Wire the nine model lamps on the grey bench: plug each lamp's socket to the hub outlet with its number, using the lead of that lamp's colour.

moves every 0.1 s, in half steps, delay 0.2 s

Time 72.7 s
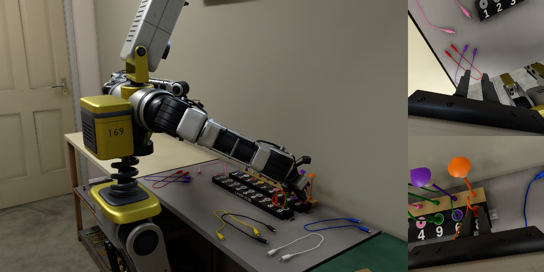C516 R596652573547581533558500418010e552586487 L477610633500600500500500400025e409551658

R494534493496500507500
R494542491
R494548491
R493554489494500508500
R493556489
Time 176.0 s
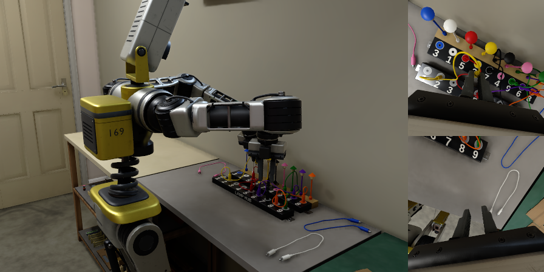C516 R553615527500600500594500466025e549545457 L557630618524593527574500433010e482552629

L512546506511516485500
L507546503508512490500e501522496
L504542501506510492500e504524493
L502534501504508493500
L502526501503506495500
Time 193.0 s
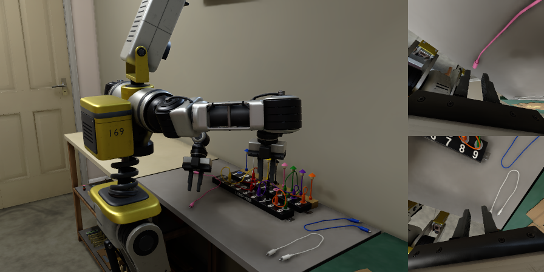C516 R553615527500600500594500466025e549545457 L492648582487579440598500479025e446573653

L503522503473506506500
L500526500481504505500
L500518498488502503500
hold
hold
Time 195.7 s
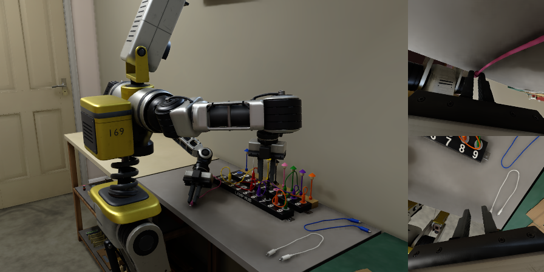C516 R553615527500600500594500466025e549545457 L490656575478561424596500472011e448586647

L531446517524512490500e534440504
L536456520528514489500e539438499
L540468523530514487500e543446490
L542480523529514485500
L540488523529514485500
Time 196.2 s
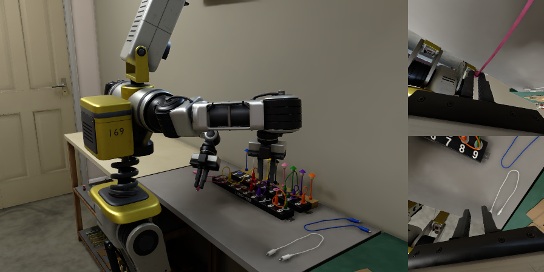C516 R553615527500600500594500466025e549545457 L497642580475576440593501463011e456571649

L541496525529514485500
L543500525527516483500
L543502525527516483500
L543500525528514481500
L545498524528514481500
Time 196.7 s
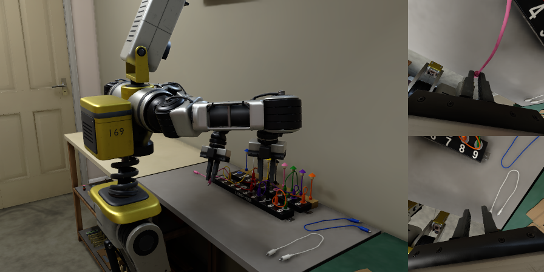C516 R553615527500600500594500466025e549545457 L509639587481593467587500450011e466562645

L545496524526514480500e528470477
L545494524524514480500
L545492524524514480500
L545490526526514478500
L545488526526514478500
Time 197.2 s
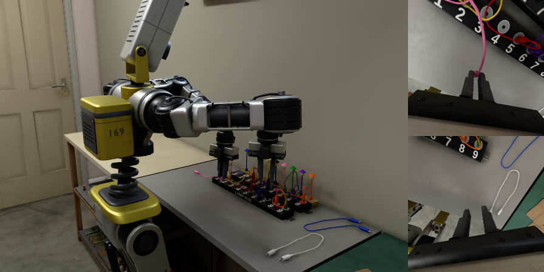C516 R553615527500600500594500466025e549545457 L521639594495600494579501439011e473554639

L545490524523516476500
L545494524523516476500
L542500523523514476500e511484485
L538506522521514475500
L533518519521514475500
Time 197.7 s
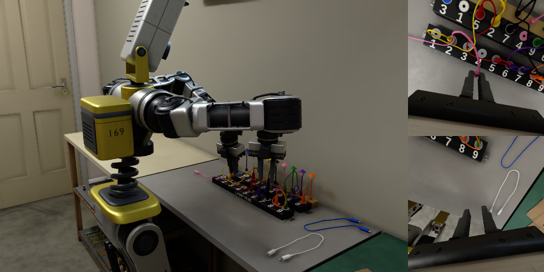C516 R553615527500600500594500466025e549545457 L533636601517597517569501428011e477549635

L528530516519514475500
L521538511515512478500
L512540506510510483500
L505534503507506488500e495542505
L503526503506504492500e492540508
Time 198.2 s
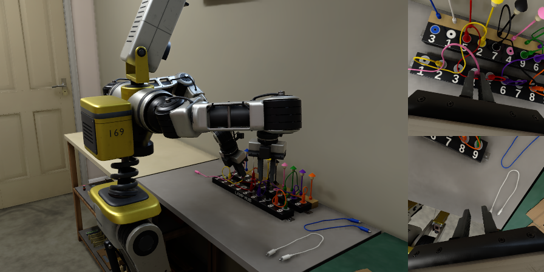C516 R553615527500600500594500466025e549545457 L541641606539587531561501421011e480553632

L501514504503502495500e497522503
L500504500
hold
hold
L500504500
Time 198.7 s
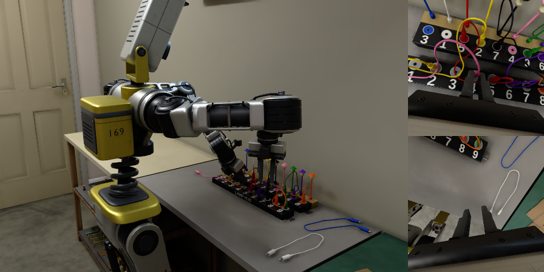C516 R553615527500600500594500466025e549545457 L542648607547581534557501418011e479560633

L500510500
L500512500
L500512500
L498512500
L496512501499500502500e493516506
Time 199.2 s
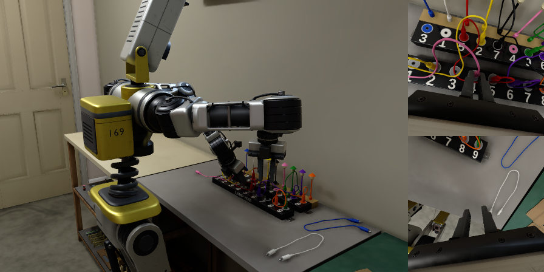C516 R553615527500600500594500466025e549545457 L542650607547581533557501418011e479561632

L496516499e491524506
L496520499e493524504
L494524499497500505500e496520501
L492526500
L490534500496500507500
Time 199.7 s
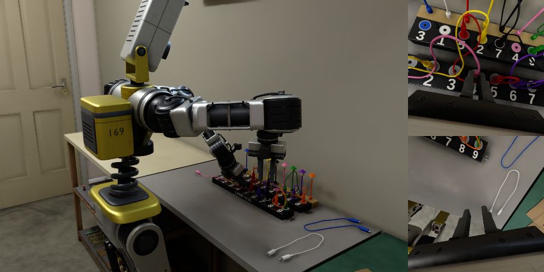C516 R553615527500600500594500466025e549545457 L542652607548581534557501418011e478565633

L490540500
L490542500
hold
hold
L492530500496500507500
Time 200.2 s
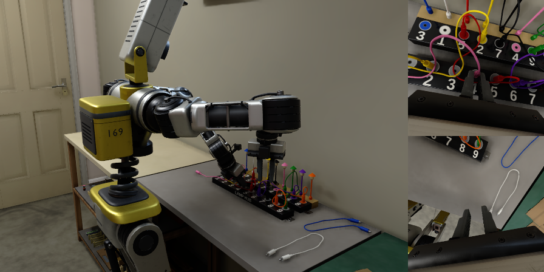C516 R552615527501600500594499466025e549545457 L542652607548581534557501418011e478566633

L496518499497500505500
L498508499
L500500500499500502500
L500498500
L500496500500500500514
hold
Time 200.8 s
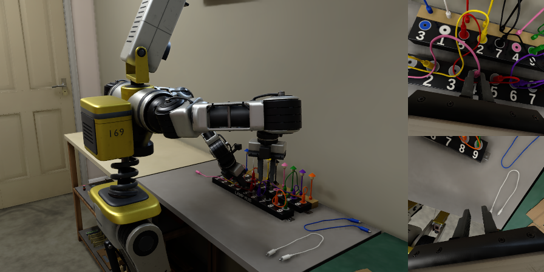C516 R553615527500600500594500466025e549545457 L542652607547581534557501418011e478566633

L500498500
hold
hold
hold
L495484495497504503500
L488466493496508507500e492464516
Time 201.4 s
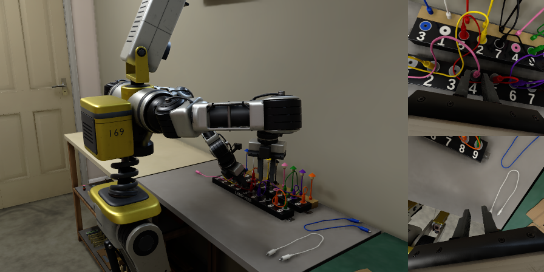C516 R553615527500600500594500466025e549545457 L542652607547581534557501418025e478566633

L482448492493514512500e490446519
L474442494492520516500
L472450504490522521500
L471462515489524525500
L470474521489526525500
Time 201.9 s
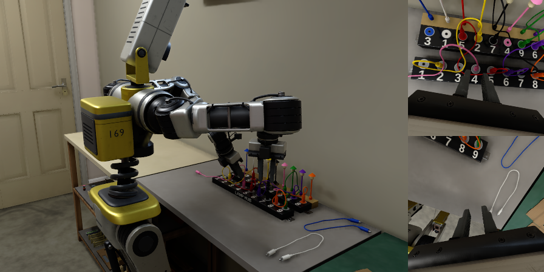C516 R553615527500600500594500466025e549546457 L538640606542588523546501411025e474556638

L471484525491526525500
L472492531492526527500
L473496533494528526500
L473500535496528526500
L474504537498526527500
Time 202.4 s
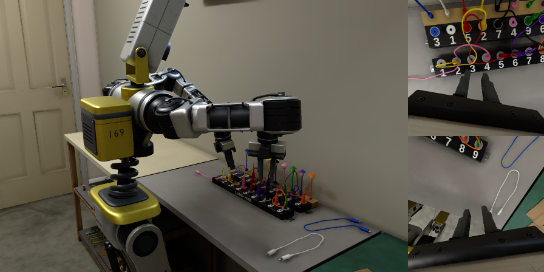C516 R553615527500600500594500466025e549545457 L530635612523597506523500403025e465547645

L472506539498526527500e499502502
L472506539500526527500
L472506539502528526500
L474506537502528528500
L474504539504526528500
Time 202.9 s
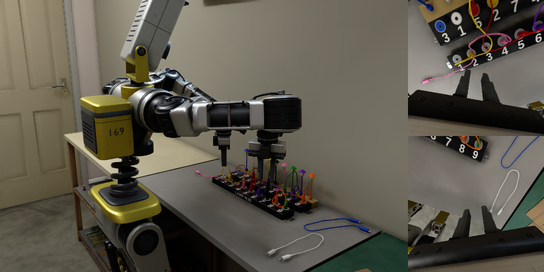C516 R553615527500600500594500466025e549545457 L522636623499600501498501400025e463547647

L474504539506526525500
L472504539506526525500
L472504539508526525500
L474506539510526524500
L475506541512526524500
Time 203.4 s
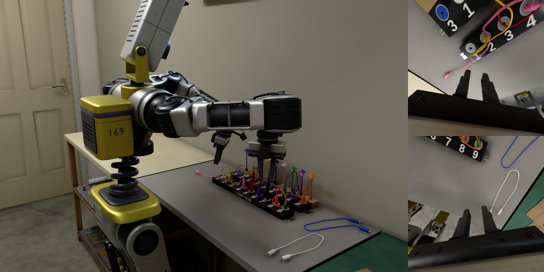C516 R553615527500600500594500466025e549545457 L514637633475597507473500404025e465550645

L475504541512526524500
L474504539512526524500e510512491
L474506539514526523500e507518494
Re500502500 L474508539516526523500e503526497
L476510537517526521500e507520494
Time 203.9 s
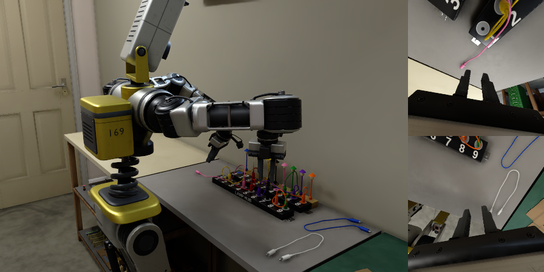C516 R553615527500600500594500466025e549545457 L506638644457587525450500414025e469553643

L479514534517526521500e510514489
L481518531519526520500e510524489
L482524529519526518500e504534493
L485536524518526516500e507540488
L490544517520524514500e512548481
